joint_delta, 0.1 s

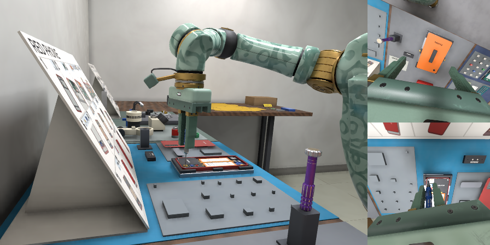R joints 131 46 -113 100 -106 96 16, 567 -245 77, 0 0 -100, 9 -100 0, 19. L joints 139 44 -95 97 159 -128 101, 535 224 234, 0 0 -100, 0 100 0, 110. Torso joints 141. Base. Camera 807 268 221, -40 -90 -18, -91 40 5

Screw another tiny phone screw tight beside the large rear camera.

R511494474496521478201500 L498499500499498501499500 T501 B500500500
